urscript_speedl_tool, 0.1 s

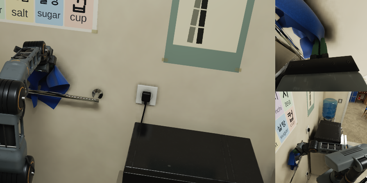R -299 583 1553, 9 55 83, 5 -84 55, 2. Camera 1874, 4 39 92, 99 -11 0

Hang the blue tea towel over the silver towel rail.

speedl(in_tool([0.002, -0.136, -0.057, 0.31, 0.01, 0.01]), a=5)
rq_move(255)
